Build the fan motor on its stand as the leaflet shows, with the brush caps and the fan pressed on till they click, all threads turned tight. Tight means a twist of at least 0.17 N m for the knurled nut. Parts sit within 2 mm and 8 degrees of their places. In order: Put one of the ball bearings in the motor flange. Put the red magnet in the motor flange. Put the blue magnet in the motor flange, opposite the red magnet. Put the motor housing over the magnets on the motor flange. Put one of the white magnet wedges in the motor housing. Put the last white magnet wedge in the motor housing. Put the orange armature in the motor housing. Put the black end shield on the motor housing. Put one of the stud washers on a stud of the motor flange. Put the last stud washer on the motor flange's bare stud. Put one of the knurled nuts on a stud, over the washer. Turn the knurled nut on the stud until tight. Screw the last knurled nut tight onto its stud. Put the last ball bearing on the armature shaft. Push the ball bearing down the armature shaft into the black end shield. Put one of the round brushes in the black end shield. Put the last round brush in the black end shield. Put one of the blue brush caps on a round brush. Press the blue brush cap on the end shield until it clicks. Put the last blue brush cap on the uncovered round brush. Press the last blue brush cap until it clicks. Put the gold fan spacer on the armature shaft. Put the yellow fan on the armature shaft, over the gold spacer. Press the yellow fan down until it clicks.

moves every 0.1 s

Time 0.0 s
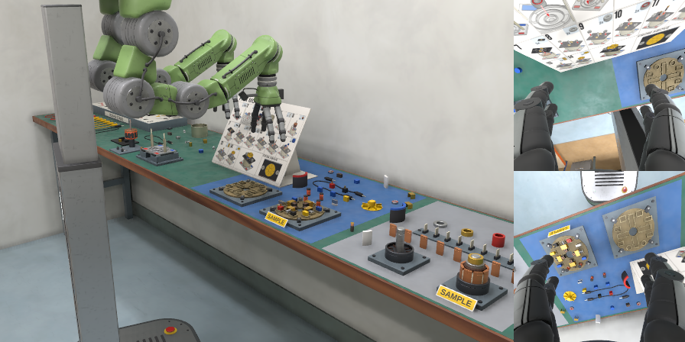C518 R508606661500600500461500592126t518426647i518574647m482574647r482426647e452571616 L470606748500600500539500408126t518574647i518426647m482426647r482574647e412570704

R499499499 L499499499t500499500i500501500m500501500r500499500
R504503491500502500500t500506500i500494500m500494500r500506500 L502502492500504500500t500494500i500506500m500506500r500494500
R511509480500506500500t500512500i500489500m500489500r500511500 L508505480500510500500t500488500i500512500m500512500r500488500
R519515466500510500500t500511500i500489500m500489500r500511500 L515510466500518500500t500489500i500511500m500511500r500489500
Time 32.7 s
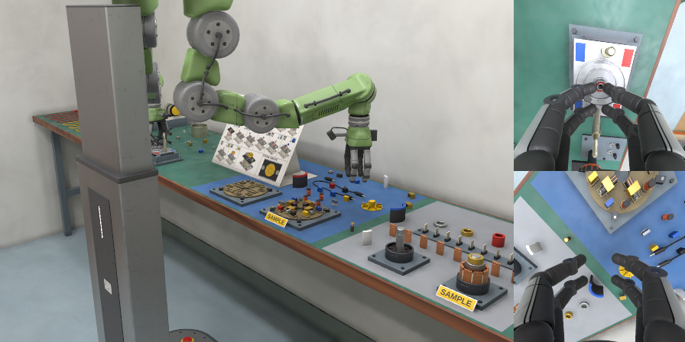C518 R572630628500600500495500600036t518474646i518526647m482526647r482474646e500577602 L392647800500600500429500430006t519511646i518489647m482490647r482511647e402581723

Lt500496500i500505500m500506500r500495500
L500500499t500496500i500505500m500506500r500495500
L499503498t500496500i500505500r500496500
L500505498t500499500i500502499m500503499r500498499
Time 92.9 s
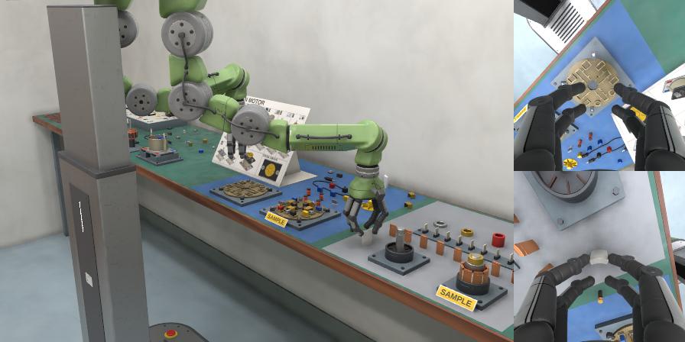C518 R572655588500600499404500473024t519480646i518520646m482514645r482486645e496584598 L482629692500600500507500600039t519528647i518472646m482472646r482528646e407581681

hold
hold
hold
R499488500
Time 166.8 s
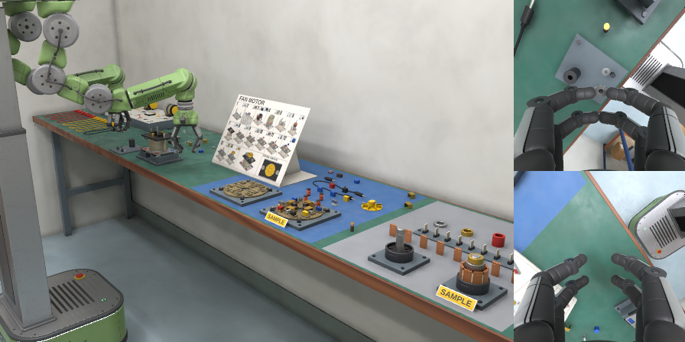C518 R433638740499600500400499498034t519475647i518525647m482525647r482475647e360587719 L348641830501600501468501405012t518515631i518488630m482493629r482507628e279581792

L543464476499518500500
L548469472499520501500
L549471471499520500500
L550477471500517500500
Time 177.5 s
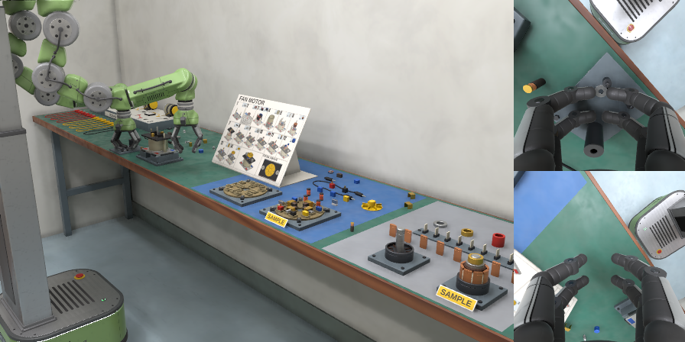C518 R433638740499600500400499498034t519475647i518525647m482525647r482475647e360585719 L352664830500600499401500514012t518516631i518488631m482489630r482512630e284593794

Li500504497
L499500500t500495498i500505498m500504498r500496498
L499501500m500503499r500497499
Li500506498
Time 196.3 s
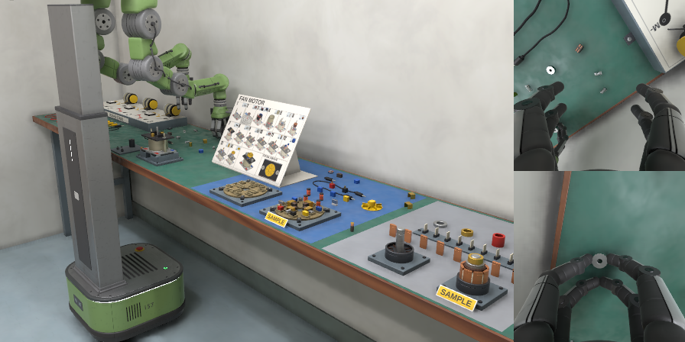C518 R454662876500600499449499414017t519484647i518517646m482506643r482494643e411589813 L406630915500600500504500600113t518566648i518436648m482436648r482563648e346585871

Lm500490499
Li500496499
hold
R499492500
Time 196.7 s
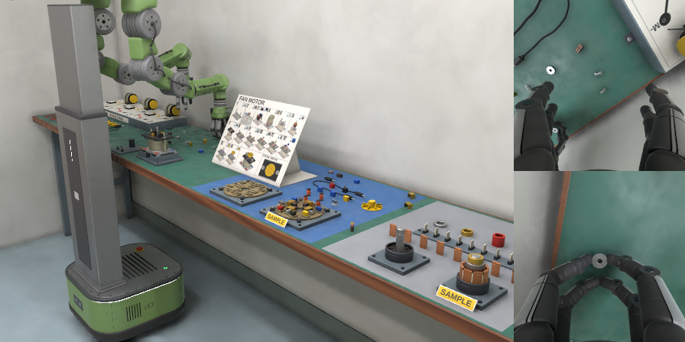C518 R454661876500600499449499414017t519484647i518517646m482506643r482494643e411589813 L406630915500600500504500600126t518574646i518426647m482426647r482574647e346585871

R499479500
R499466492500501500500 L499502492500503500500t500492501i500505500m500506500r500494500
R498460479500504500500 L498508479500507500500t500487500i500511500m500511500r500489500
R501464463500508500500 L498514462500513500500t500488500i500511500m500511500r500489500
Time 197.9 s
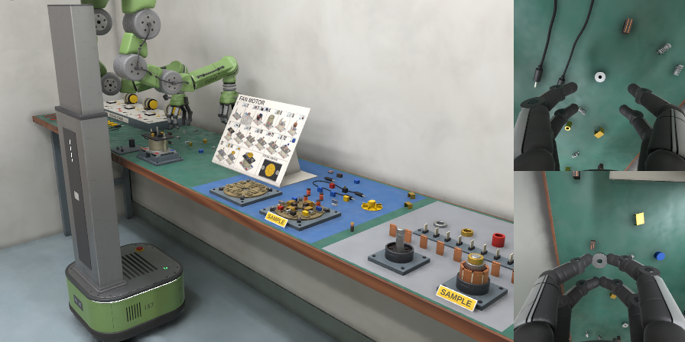C518 R468638843500600500427500432017t519484647i518517646m482506643r482494643e408584795 L405646879499600501551500586068t518547647i518462647m482462647r482538647e332594858

Lt500491500i500512500m500512500r500488500
L499499500t500491500i500511500m500511500r500489500
Lt500489500i500505500m500506500r500495500
Lt500488500i500504500m500505500r500496500
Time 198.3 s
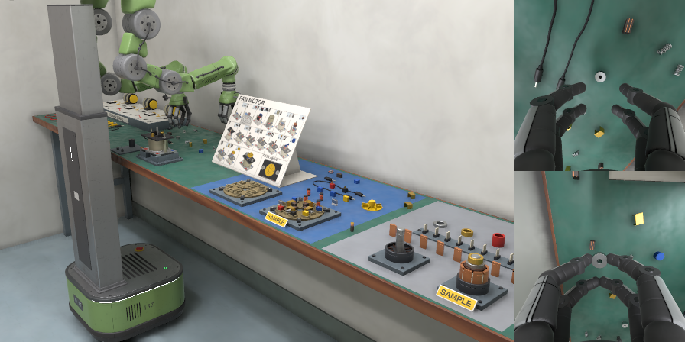C518 R467638843500600500427500432017t519484647i518517646m482506643r482494643e408584795 L405646879500600500551500586045t518534647i518473647m482473647r482527647e332594858

Lt500492500i500501500m500501500r500499500
Lt500498499i500508498m500508498r500492498
Lt500498500i500501500m500501500r500499500
Lt500498500i500502500m500502500r500498500
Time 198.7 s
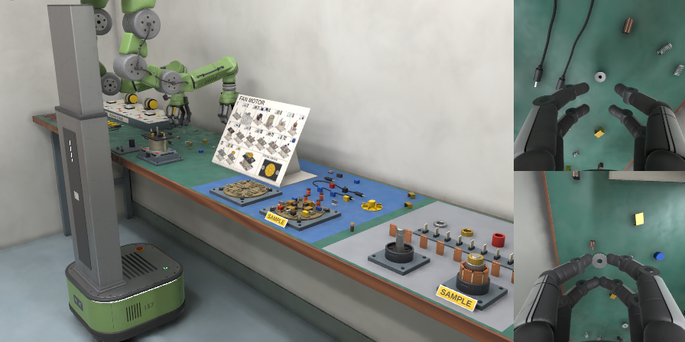C518 R467638843500600499427500432017t519484647i518517646m482506643r482494643e408584795 L405646879500600500551500586035t518528646i518477646m482477646r482523646e332594858

Lt500494499i500505499m500505499r500495499
R499499500500501500500 Lt500497500i500498500m500498500r500501500
hold
Lr500504501
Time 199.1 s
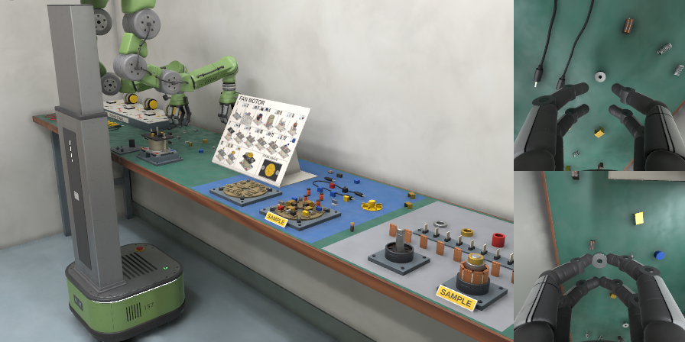C518 R467638843500600499426500433017t519484647i518517646m482506643r482494643e408584795 L405646879500600500551500586032t518525646i518476646m482476646r482523646e332594858

hold
hold
hold
L500510500
L500521500
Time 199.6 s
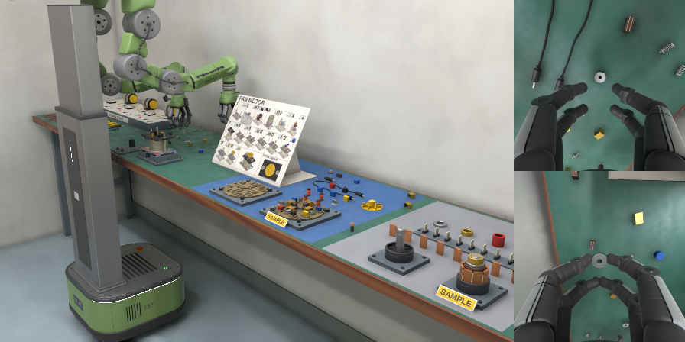C518 R467638843500600499426500433017t519484647i518517646m482506643r482494643e408584795 L405649879500600500551500586033t518525646i518475646m482475646r482525647e332595858

L499529500
L499530500
L499525500
L500516500
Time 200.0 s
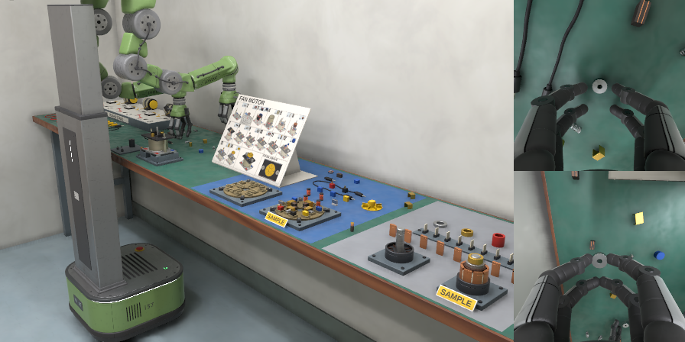C518 R467638843500600499426500433017t519484647i518517646m482506643r482494643e408584795 L406660879499600500551500586033t518525646i518475646m482475646r482525647e332598858

L499507499
hold
hold
Lt500498500i500502500m500502500r500497500
Lt500492500i500508500m500508500r500491500
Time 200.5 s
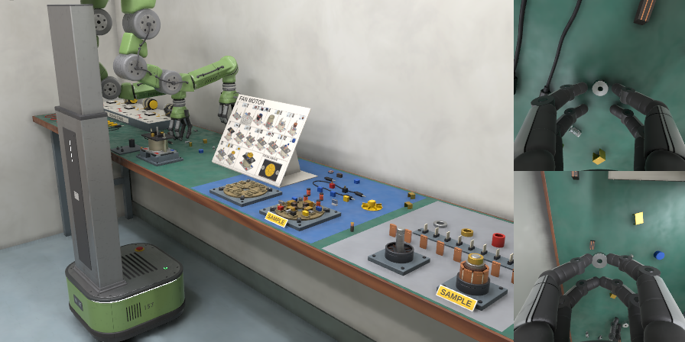C518 R467638843500600499426500433017t519484647i518517646m482506643r482494643e408584795 L405662879500600500551500586033t518524646i518475646m482475646r482524647e331599858

Lt500497500i500502500m500502500r500498500
Lt500496499i500507498m500507498r500493498
Lt500492497i500512496m500513496r500487495
Lt500488496i500517494m500517494r500483493
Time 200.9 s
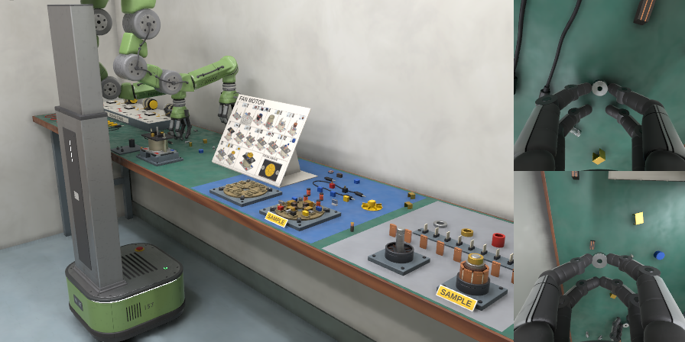C518 R467638843500600499426500433017t519484647i518517646m482506643r482494643e408584795 L406662879500600500551500586019t518518646i518483645m482484645r482515645e331599858

Li500514496r500487496
Lt500490497m500507498
Lt500490497i500514495
Lt500489497i500515495m500505499r500495499
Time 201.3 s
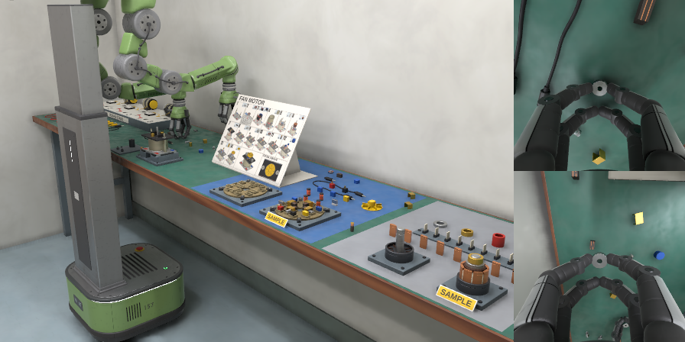C518 R467638843500600499426500433017t519484647i518517646m482506643r482494643e408584795 L406662879500600500551500586016t518516646i518484645m482493642r482506642e331599858

Lt500489496r500495498
hold
hold
R494491497500499500500 L499487500
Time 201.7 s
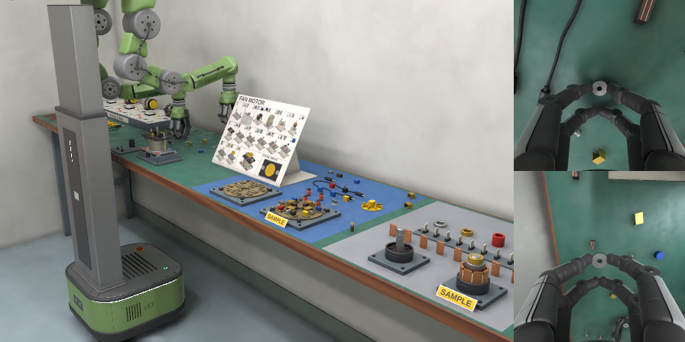C518 R467638843500600499426500433017t519484647i518517646m482506643r482494643e408584795 L406661879500600500551500586016t518516646i518484646m482493643r482505643e331599858

R486482495500498500500 L499472500
R474476491500497500500 L500456499500502500500
R466475487500496500500 L499447499500504500500
R469479488500497500500 L499442499500506500500
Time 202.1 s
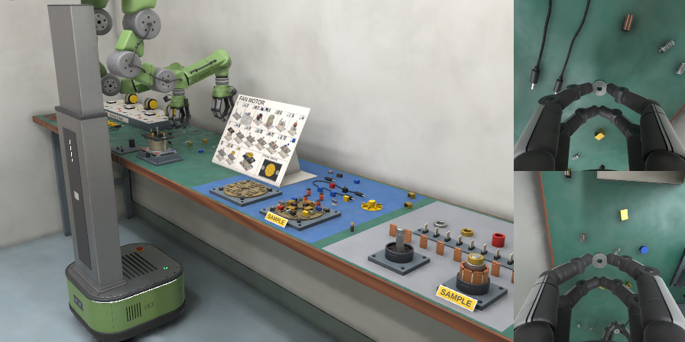C518 R458629840500600500429500430017t519484647i518517646m482506643r482494643e400581790 L406645879500600500553500585016t518516646i518484646m482493643r482505642e332594858

R477486492500498500500e486500490 L499444500500508501500
R488494496 L500455500500508501500
R496498499499499501500 L501470500500506501500
L500485500
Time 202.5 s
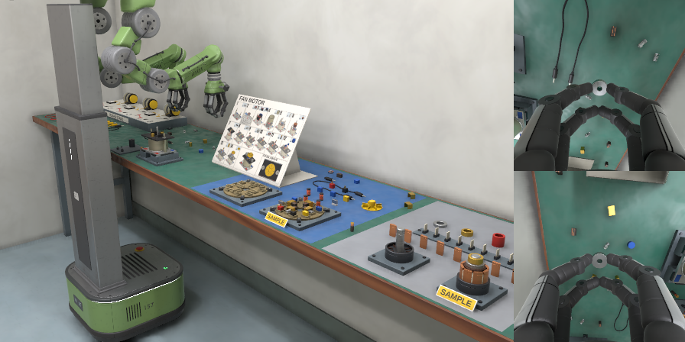C518 R452626837501600500430500428017t519484647i518517646m482506643r482494643e397581787 L406627879500600501561500579016t518516646i518484646m482493643r482505642e334585859

hold
hold
R499499499 L499499499
hold
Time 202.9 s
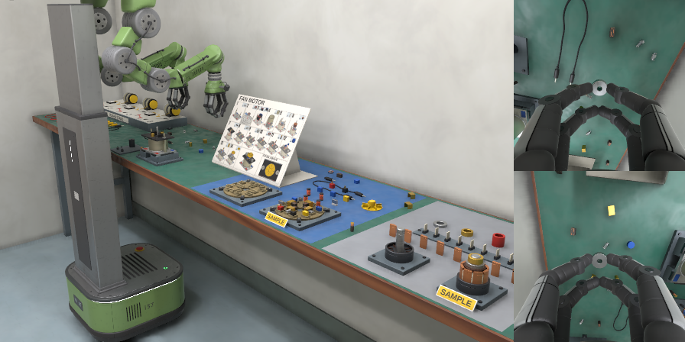C518 R452626837500600499431499428017t519484647i518517646m482506643r482494643e397581787 L405625879499600500562500579016t518516646i518484646m482493643r482505642e335584859

B494498500
B485493500
B473488500
B463484501
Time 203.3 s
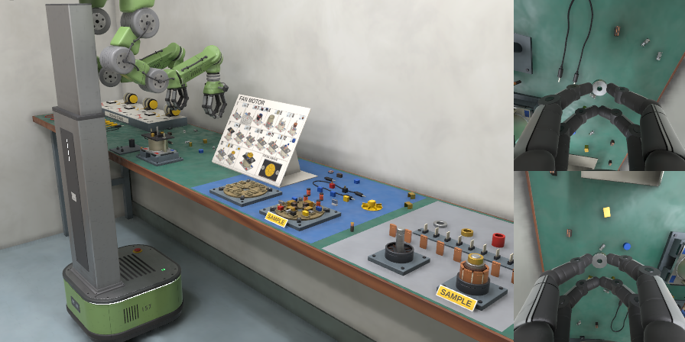C518 R450626833500600499431499428017t519484647i518517646m482506643r482494643e394581781 L403626875499600500562501579016t518516646i518484646m482493643r482505642e332584853

B453481501
B447477501
B441475501
B439474501
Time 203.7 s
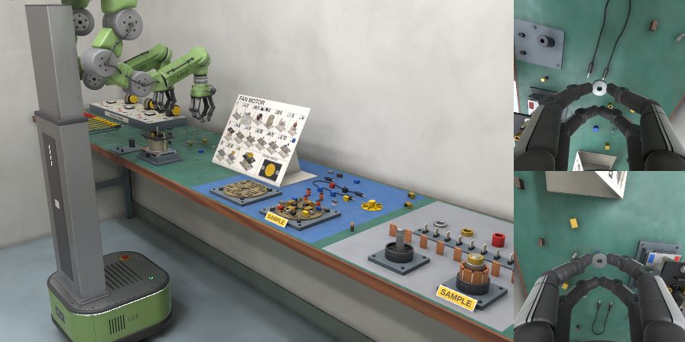C518 R440626814500600499431500428017t519484647i518517646m482506643r482494643e383581761 L393625856500600500562500579016t518516646i518484646m482493643r482505642e320584832

B438474501
B440474501
B443476501
B448478500
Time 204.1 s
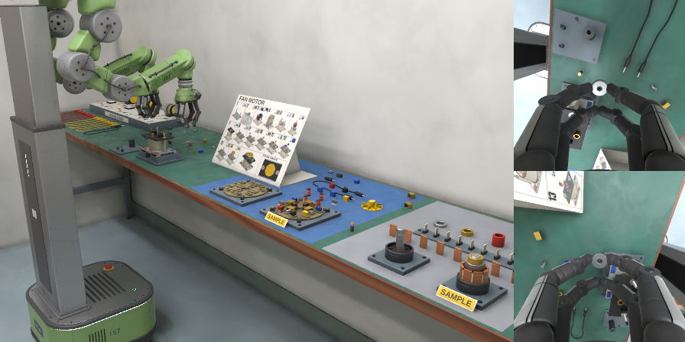C518 R426626787500600499431500428017t519484647i518517646m482506643r482494643e371581737 L379625829500600500561500579016t518516646i518484646m482493643r482505642e308584808

B455481500
B464485500
B474489501
Lt500490496i500516493 B486494500
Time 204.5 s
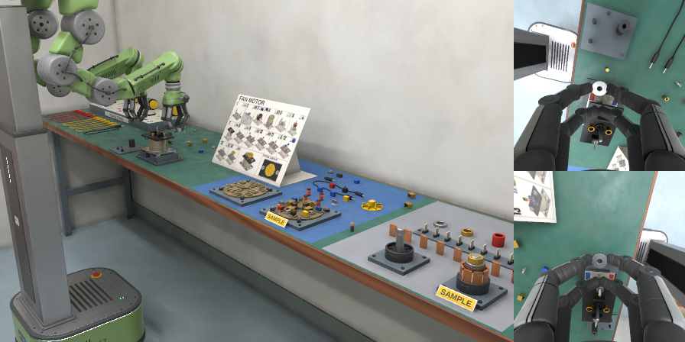C518 R418626772500600500431500428017t519484647i518517646m482506643r482494643e363581721 L371625814500600501561499579016t518516646i518484646m482493643r482505642e300584793

hold
hold
hold
hold
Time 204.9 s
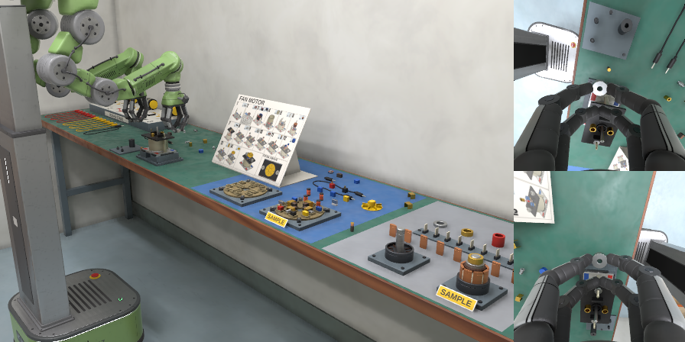C518 R417626771500600499431499428017t519484647i518517646m482506643r482494643e362581720 L370625813499600500561500579016t518516646i518484645m482493643r482505642e300584792

hold
hold
R513502495500504500500 L507495491500502500500e506494501
R530506492500508500500 L519492484500503500500
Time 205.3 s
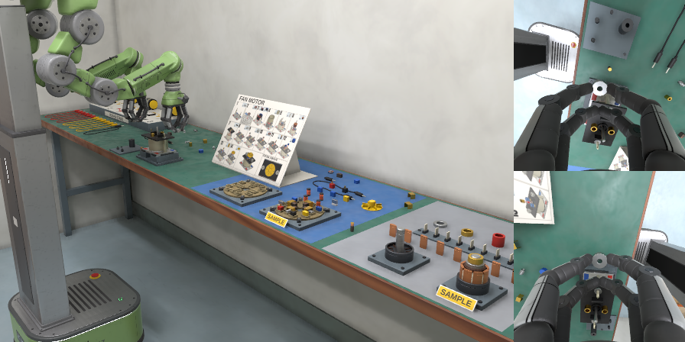C518 R419626770500600499430499429017t519484647i518517646m482506643r482494643e363581721 L371625811500600500562500578016t518516646i518484645m482493643r482505642e300583792

R545509483500512500500 L532492474500505500500
R552511472500514500500 L540495466500506500500
R552510462500517500500t499513495i501483494 L544496461500507500500
R547510455500519499500 L544498460500508500500
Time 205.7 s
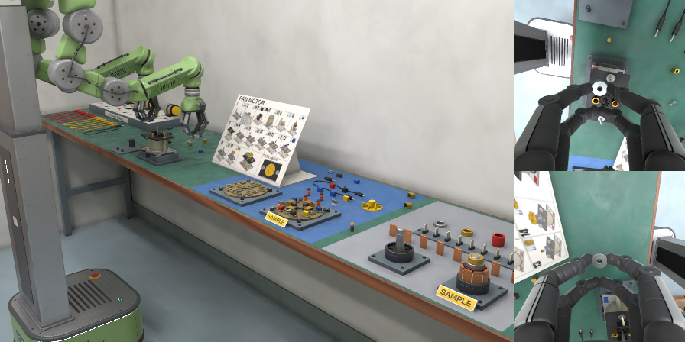C518 R437630762499600499419499442017t519484647i518517646m482506643r482494643e374582724 L385622801499600501567500574016t518516646i518484645m482493643r482505642e313580791

R537510448500520499500 L542498460500508499500
R529510444500519499500 L539499463500507499500
R519510440499518499500 L530502472499506499500
R512510441499517499500 L519505482499504499500
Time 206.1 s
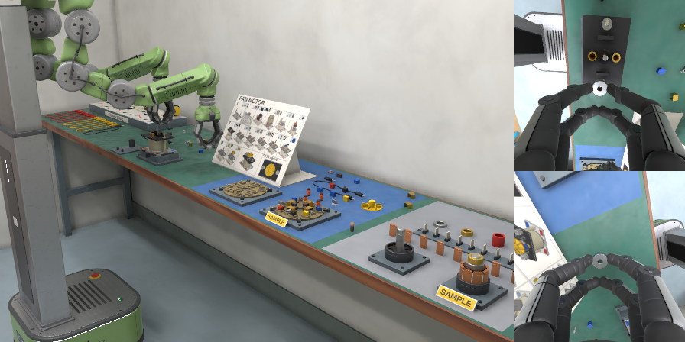C518 R453635741499600500406499466017t518485647i518517647m482506643r482494643e380583719 L402622785498600501575500566016t518516646i518484645m482493643r482505642e329577787

R503508452499514499500 L508504492499502498500
R496505467499510499500
R494502484
R496500495
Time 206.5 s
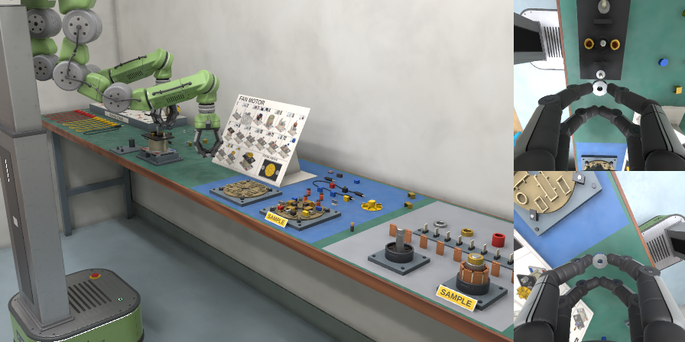C518 R454638722499600500401499484017t518485647i518517647m482506643r482494643e378585716 L406624782500600500577500564016t518516646i518484645m482493643r482505642e331577787

hold
hold
hold
R499499500
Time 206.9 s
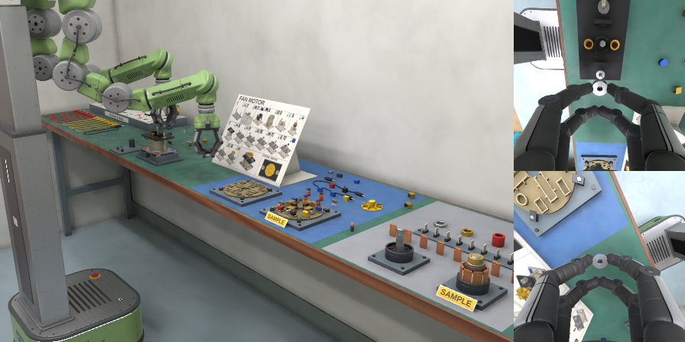C518 R454638722499600499401499484017t518485647i518517647m482506643r482494643e378585716 L406624782500600500577500564016t518516646i518484645m482493643r482505642e331577787

L498500501
R498498501
hold
R499499501 L498499501
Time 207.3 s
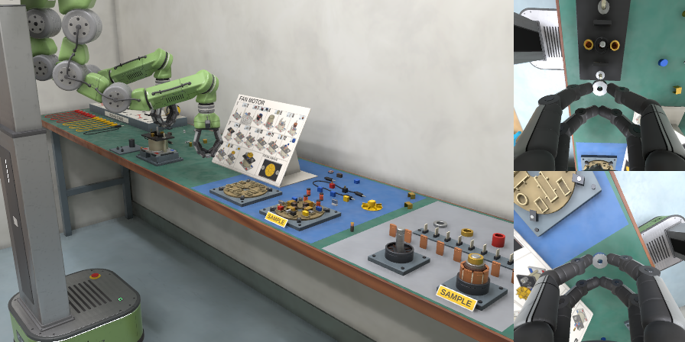C518 R454638722500600499401499484017t518485647i518517647m482506643r482494643e378585716 L406624782500600500577500564016t518516646i518484645m482493643r482505642e331577787

hold
Rt501511495i500481493
L498503500
L498509501
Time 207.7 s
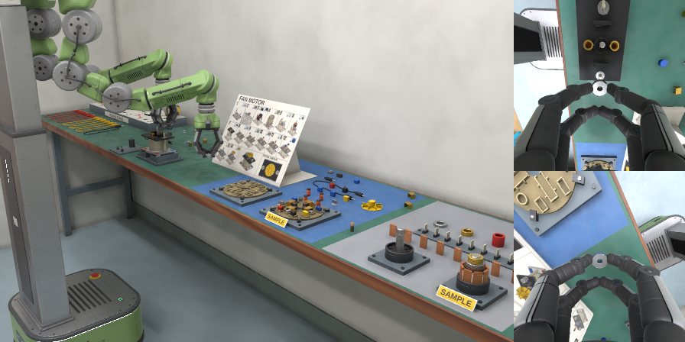C518 R454638723499600499401499484017t519484647i518517647m482506643r482494643e378585716 L406625782500600500577500564016t518516646i518484645m482493643r482505642e330578787

L497514503
L497514503
L497511502
L499506501
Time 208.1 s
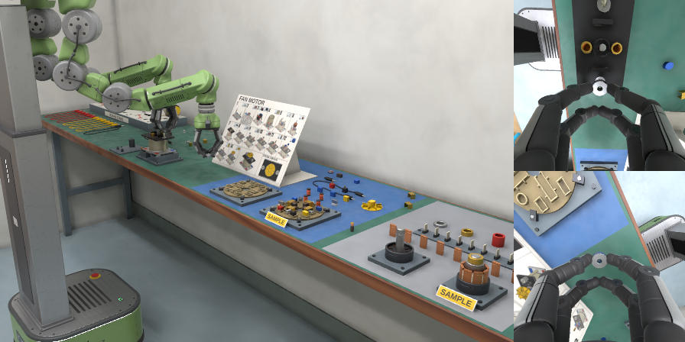C518 R454638723499600499401499484017t519484647i518517647m482506643r482494643e378585716 L405630783500600500577500564016t518516646i518484645m482493643r482505642e329580787

L499503500
L499502500
L498502500
hold
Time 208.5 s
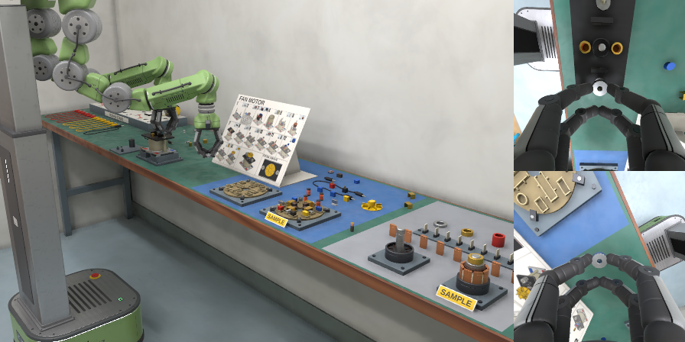C518 R454638723499600499401499484017t519484647i518517647m482506643r482494643e378585716 L405632783500600500577500564016t518516646i518484645m482493643r482505642e329581787

hold
hold
L499502500
L499506500
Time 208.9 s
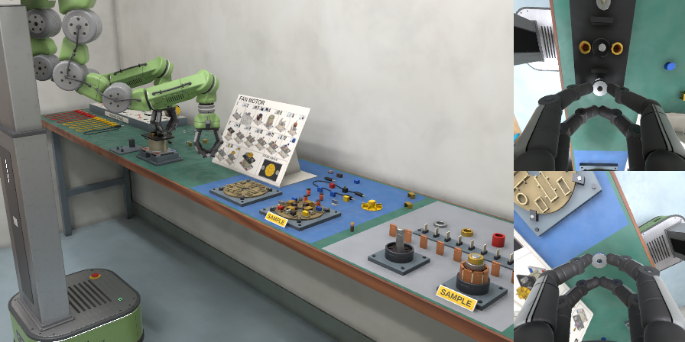C518 R454638723499600499401499484017t519484647i518517646m482506643r482494643e378585716 L405632783500600500577500564016t518517646i518484645m482493643r482505642e329581787

L498506500
L498505500
Li500515495
hold
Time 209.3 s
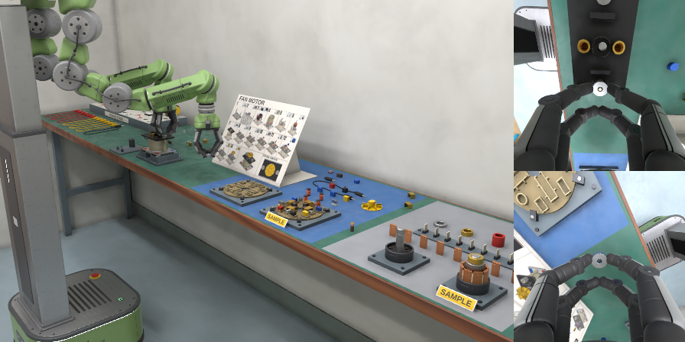C518 R454638723499600499401499484017t519484647i518517647m482506643r482494643e378585716 L406634783500600500577500564016t518517646i518484645m482493643r482505642e329582787

hold
Lt500494498i500507497m500503499r500498499
Lt500499500i500500499m500501500r500499500
Lt500501500i500499500m500499500r500501500
Lt500501500i500499500m500498500r500502500
Lt500502500i500498500m500498500r500502500
Lm500498500r500502500
hold
Lm500495501r500506501
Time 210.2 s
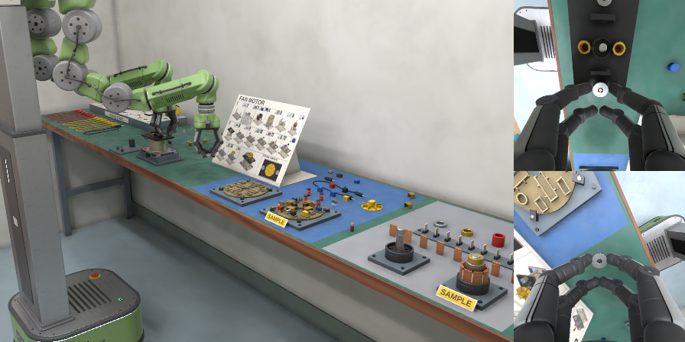C518 R454638723499600499401499484017t519484647i518517647m482506643r482494643e378585716 L405634783500600500577500564022t518520647i518481646m482490643r482508643e329582787

L499496500m500493502r500508503
L499489500i500499501m500493503r500509503
L500488501500494500500m500494502
L501493503500482500500r500504501
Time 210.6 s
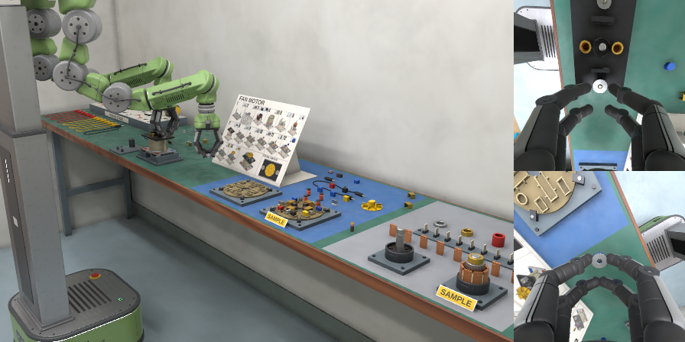C518 R454638723499600499401499484017t519484647i518517647m482506643r482494643e378585716 L406632783500600500576500565023t518520647i518480646m482483646r482516646e329581787

L502498505500467500500
L502500507500452500500
L502499509500443500500t500495500i500505500m500504500r500496500
L500499510500440500500
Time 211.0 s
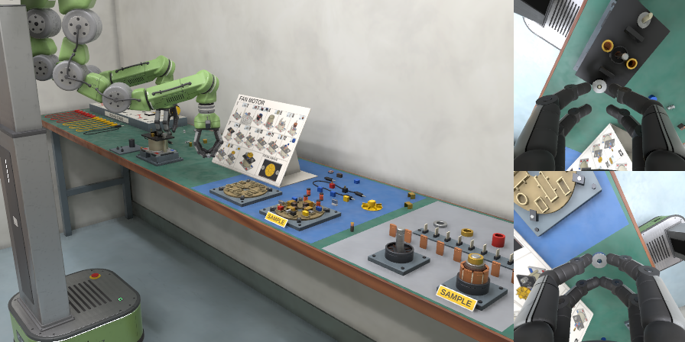C518 R454638723499600499401499484017t519484647i518517647m482506643r482494643e378585716 L407631786499600500521500598022t518519647i518481647m482481646r482518646e330577788

L498499510500439500500t500495500i500505500m500504500r500496500
L496499509500439500500t500495498i500506498m500506498r500494498
L494499508500440500500t500486494i500520491m500519492r500481492e496496503
L492500507500440500500t500500501i500500501m500500501r500500501
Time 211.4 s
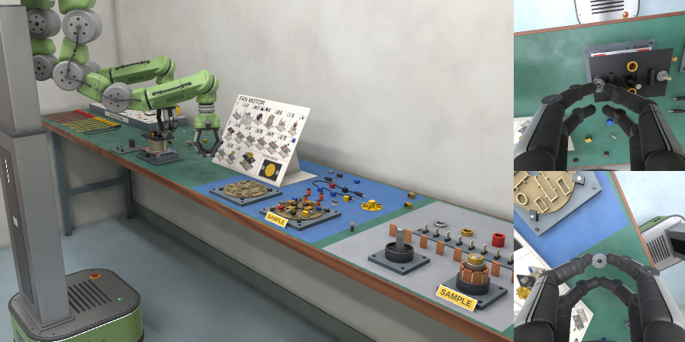C518 R454638723499600499401499484017t519484647i518517647m482506643r482494643e378585716 L406631790499600500438500579002t518510644i518491644m482491644r482509644e329574790

L492499505500446500500t500505502i500495503
L493499503500457500500m500493503
L495502502500473500500
L497506501500488500500
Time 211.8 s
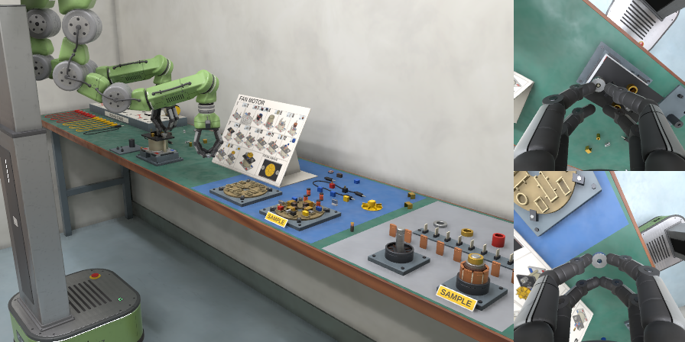C518 R454638723499600499401499484017t519484647i518517647m482506643r482494643e378585716 L404631791500600499404500528011t518514646i518487647m482486646r482513647e327572790

L499506500500504500500i500499500
L501506500500518500500
L502505498501534500500i500497501
L503505496501549501500i500496502
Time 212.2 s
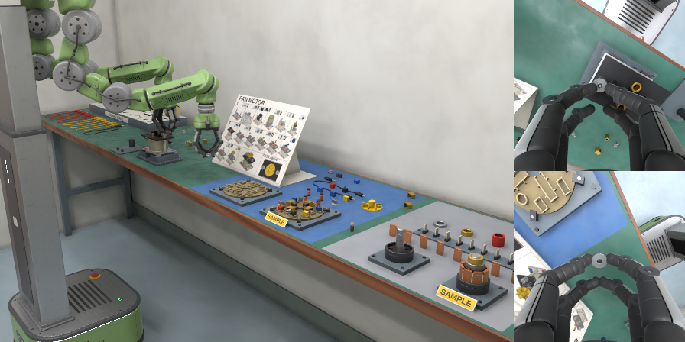C518 R454638722499600499401499484017t519484647i518517647m482506643r482494643e378585716 L405632791501600499409501540009t518514646i518489645m482486646r482514647e328573790

L503504494501558501500i500495503
L502504492500562501500i500495503
L500504491501562500500
L498505490501562500500i500494503
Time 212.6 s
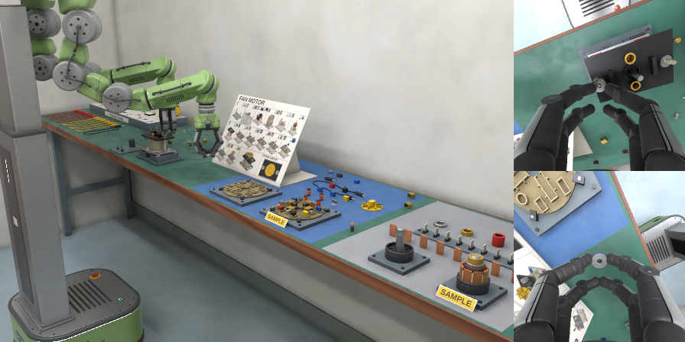C518 R454638723499600499401499484017t519484647i518517647m482506643r482494643e378585716 L407632788500600499466501594010t518514646i518488645m482486646r482514647e330576789

L496505491501562500500i500494504
Re501499500 L494505491500562500500i500493504e499515497
L492505492500562501500
L490505494501562501500i500492504
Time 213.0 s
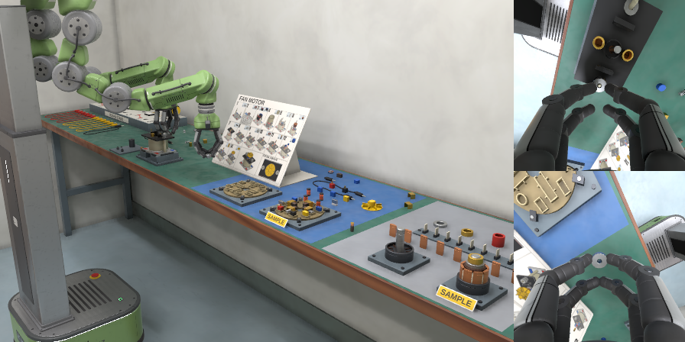C518 R454638722499600499401499484017t519484647i518517647m482506643r482494643e378585716 L407632784500600500560500580010t518514646i518488645m482486647r482514647e330580788

L489505495501562500500
L487506497500562500500i500491504
L487506499500562500500
L487506502500562500500i500490504
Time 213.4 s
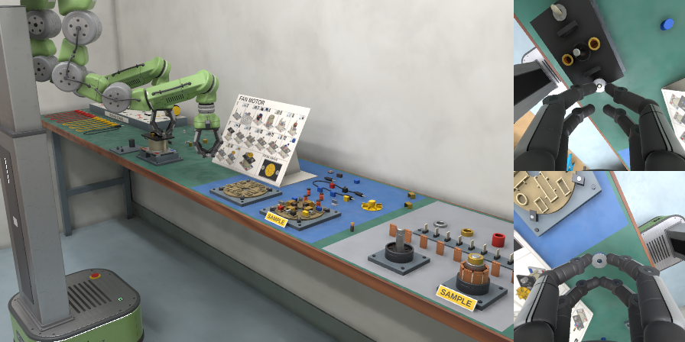C518 R454638722499600499401499484017t519484647i518517647m482506643r482494643e378585716 L403632782500600501600499506010t518514646i518488646m482486647r482514647e327584787

L488506503500556501500
L491506504500544501500i500489504
L494503504499528501500t500502500i500485505m500498500r500503500
L495499503499514501500i500485505
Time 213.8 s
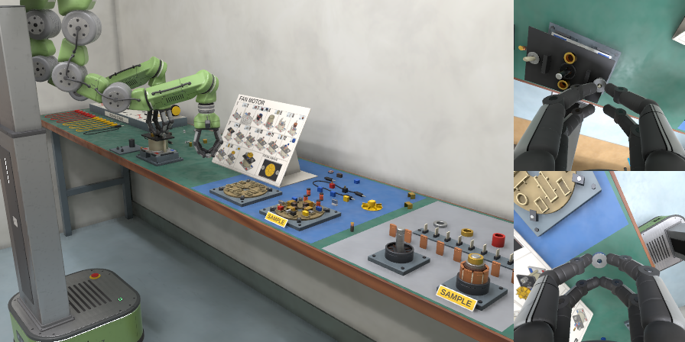C518 R454638722500600499401499484017t519484647i518517647m482506643r482494643e378585716 L400632783500600501584500446010t518515646i518489646m482486646r482514647e325587787

L498498502500498500500i500483505m500498500r500502500
L501497499500483500500i500496500
L503498497500467500500i500506497
L506499497500452500500i500509497
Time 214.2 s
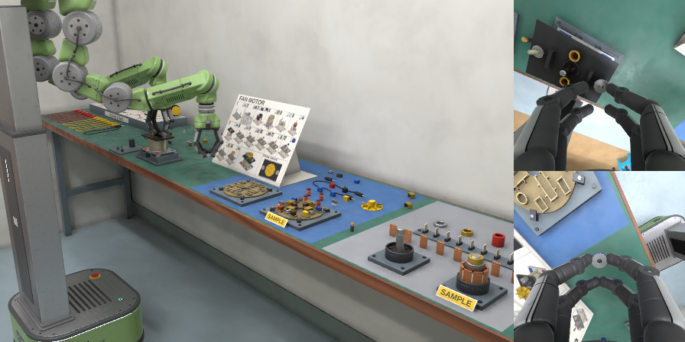C518 R454638723499600499401499484017t519484647i518517647m482506643r482494643e378585716 L401631783500600501594500465023t518516646i518477649m482484647r482516647e326585787

L507499499500443499500i500506498
L508499501500441499500e507491500
L508499503500440500500e509493501
Re501500500 L507499505500439500500e508491502
